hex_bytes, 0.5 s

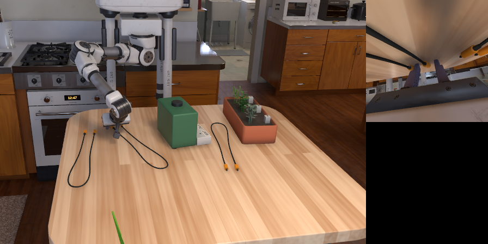R -286 722 1579, -29 66 69, -92 0 -39, 36. Base. Camera 737, 2 40 92, 100 -4 0

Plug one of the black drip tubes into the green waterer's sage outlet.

8067FB807800800800FFB800800800
